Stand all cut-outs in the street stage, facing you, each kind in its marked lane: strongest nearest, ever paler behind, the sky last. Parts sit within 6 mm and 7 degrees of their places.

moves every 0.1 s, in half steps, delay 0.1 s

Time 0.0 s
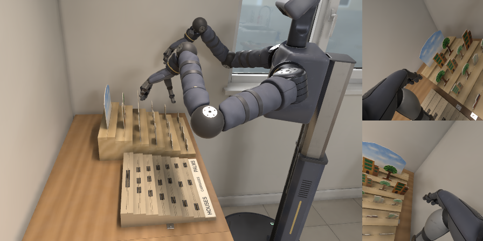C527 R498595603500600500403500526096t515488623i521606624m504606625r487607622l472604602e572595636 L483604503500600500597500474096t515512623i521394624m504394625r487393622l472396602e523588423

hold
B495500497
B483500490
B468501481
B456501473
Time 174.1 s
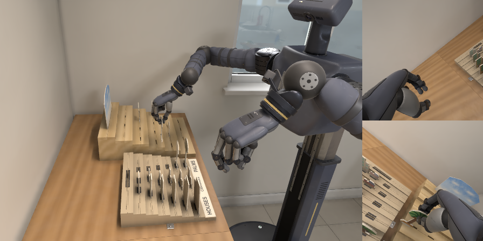C527 R487634510496600499401496484000t515540624i523553625m506554625r490542556l478541551e533581596 L533587373500600500599500515019t515470624i524436625m507436625r490460566l479461560e627571356

R530520404499500503500e454518418
R526526415
R521532436499500503500
R517536458
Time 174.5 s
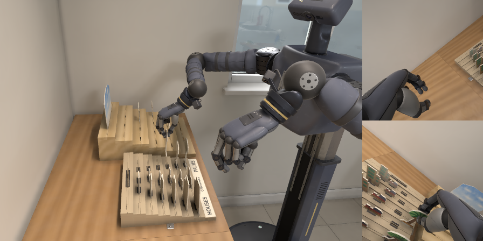C527 R493639490495600499401494484000t515540624i523553625m506554625r490543556l478541551e522586578 L533587372500600500599500515019t515470624i524436625m507436625r490460566l479461560e628571356

R508534480
R503532496
R501520502
hold
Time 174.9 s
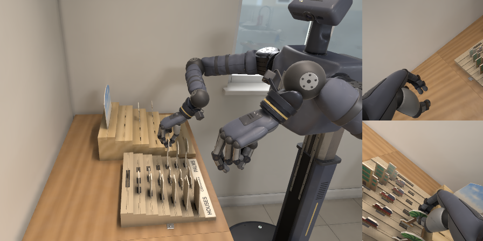C527 R495647486494600499401494485000t515540624i523553625m506554625r490543556l478541551e521591572 L533587373500600500599500515019t515470624i524436625m507436625r490460566l479461560e628571356

R500500500
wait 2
R501504502500502500500
R503506501499504498500
R503508501
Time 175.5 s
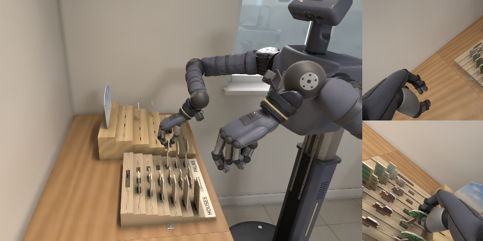C527 R495647487494600499401494485000t515540624i523553625m506554625r490543556l478541551e521592572 L533587373500600500599500515019t515470624i524436625m507436625r490460566l479461560e628571356

R500510500
R500512500
R500510500
R500508500
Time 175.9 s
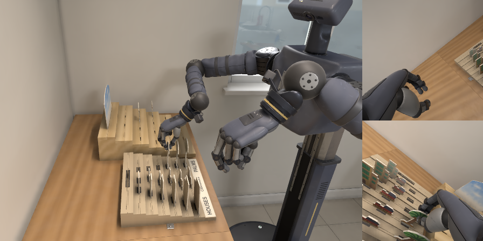C527 R495649487495600498401494486000t515540624i523553625m506554625r490543556l478541551e522593572 L533587373500600500599500515019t515470624i524436625m507436625r490460566l479461560e628571356

R500508500
R500510500
R500510500
hold
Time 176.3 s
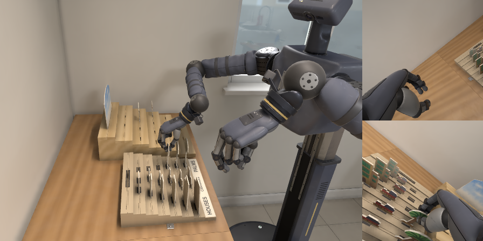C527 R495651487495600498401494486000t515540624i523553625m506554625r490543556l478541551e522594572 L533587373500600500599500515019t515470624i524436625m507436625r490460566l479461560e628571356

hold
Rt501513495i498493497m500495498
R500504500t500504498i499498499m500498499
R500502500t500499500i500501500m500501500
R500496500t500498500i500502500m500502500e497492499
R500480500t500497500i500503500m500504500e496484500
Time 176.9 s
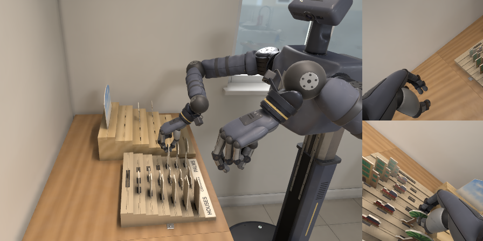C527 R495652486495600498401494486001t515539624i523554625m506555625r490543556l478541551e522595572 L533587373500600500599500515019t515470624i524436625m507436625r490460566l479461560e628571356

R501462502t500496500i500504500m500504500e496480504
R498452505t500492500i501508500m500507500r500498504l500499502e496476506
R495448512m500506500r500499503l500498505
R483450533i500505500r500498507l500499504
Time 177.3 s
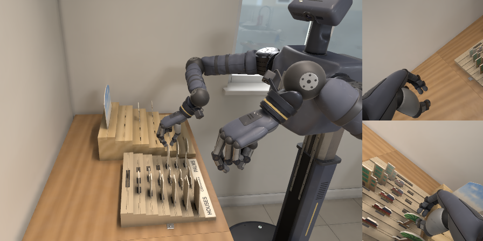C527 R494643487494600498401494486013t515532624i524560625m506561625r490542558l478541552e521591572 L533587373500600500599500515019t515470624i524436625m507436625r490460566l479461560e628571356

R472456555r500500504
R463462573501498497500r500500504l501500502
R457468584r500500502
R456472590501500497500r500500502l500500502e540470574
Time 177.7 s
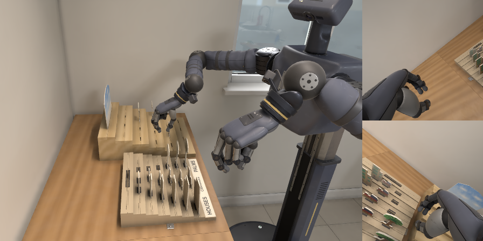C527 R488634500495600499401495485019t515530624i523564625m506564625r490541563l479540557e525585583 L533587373500600500599500515019t515470624i524436625m507436625r490460566l479461560e628571356

R454476591l500500502e542474566
R454478591r500499501e544478561
R456484590501500497500r500499501
R455486592r500499501l500499501
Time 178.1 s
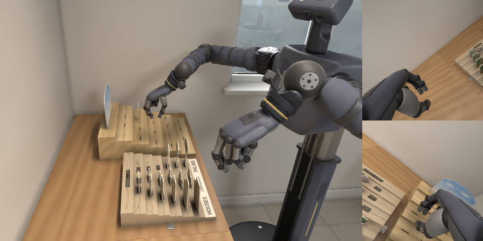C527 R479630517496600499401496485019t515530624i523564625m506564625r490541565l478540559e534579598 L533587373500600500599500515019t515470624i524436625m507436625r490460566l479461560e628571356

R452484591
R454486591500498500500
R454488591
R455490592501500497500l501500500
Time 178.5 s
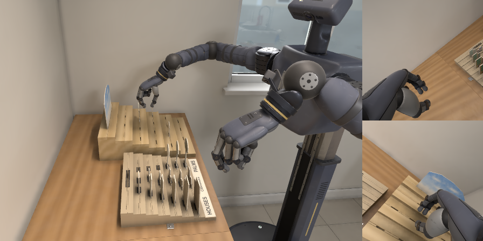C527 R468626540498600499401498485019t515530624i523564625m506564625r490540566l478539560e542577607 L533587373500600500599500515019t515470624i524436625m507436625r490460566l479461560e628571356

R454494591501500497500
R454498586
R458504582502500499500
R469510567e504494504
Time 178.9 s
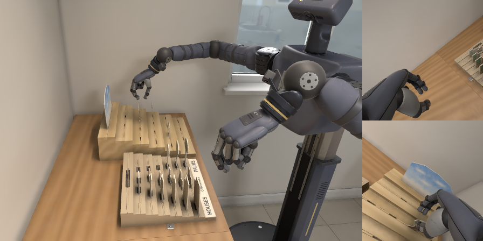C527 R458625559500600500401499484019t515530624i523564625m506564625r490540566l479539560e547576611 L533587373500600500599500515019t515470624i524436625m507436625r490460566l479461560e628571356

R478518549
R487526527
R496532509
R498520501
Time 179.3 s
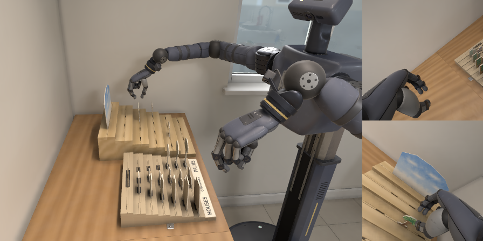C527 R453630568500600500401500484019t515530624i523564625m506564625r490540566l479539560e548576611 L533587373500600500599500515019t515470624i524436625m507436625r490460566l479461560e628571356

R500506500500500500500
hold
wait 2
R500500500
R500508500
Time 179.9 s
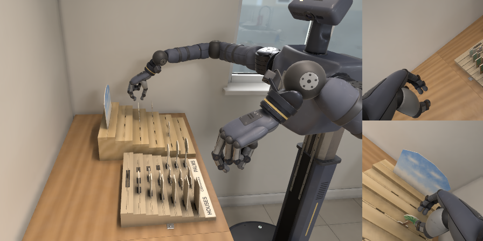C527 R453632568500600500401500484019t515530624i523564625m506564625r490540566l479539560e547577611 L533587373500600500599500515019t515470624i524436625m507436625r490460566l479461560e628571356

R500522500
R500534500
R500540500
R500538500t500504500i500496500m500496500
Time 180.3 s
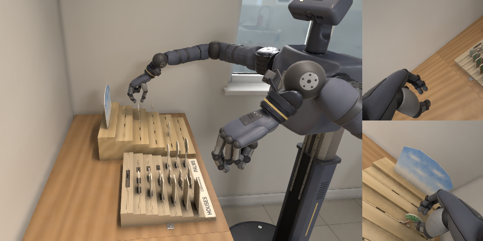C527 R453636568500600500401500484019t515530624i523564625m506564625r490540566l479539560e547578611 L533587373500600500599500515019t515470624i524436625m507436625r490460566l479461560e628571356

R500530500
R502520499t500504500i500496500
Rt500504500i500496500m500496500
Rt500504500i500496500
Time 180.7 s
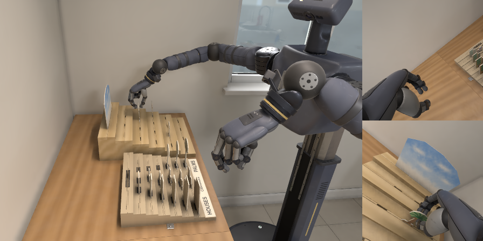C527 R453643568500600500401500484012t515533624i523560625m506560625r490540566l479539560e547579610 L533587373500600500599500515019t515470624i524436625m507436625r490460566l479461560e628571356

R500500500t500504500i500496500m500496500
Rt500504500i500496500m500496500
Rt500504500i500496500m500496500
Rt500502500i500496500m500496500
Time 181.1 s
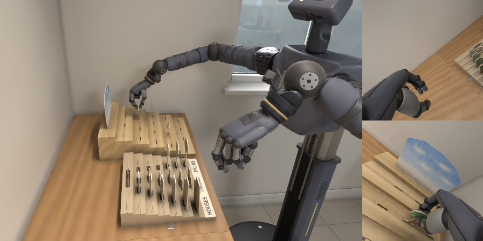C527 R453643568500600500401500484002t515538624i523555625m506555625r490540566l479539560e547579610 L533587373500600500599500515019t515470624i524436625m507436625r490460566l479461560e628571356

Rt500502499i500499500m501500500
Rt501509496i499497498m500498498r500500498l500500499
R500490500t502516494i498494497m500495497r500500497l500500497
R500470500t502517494i498493497m499493497r500500497l501500497
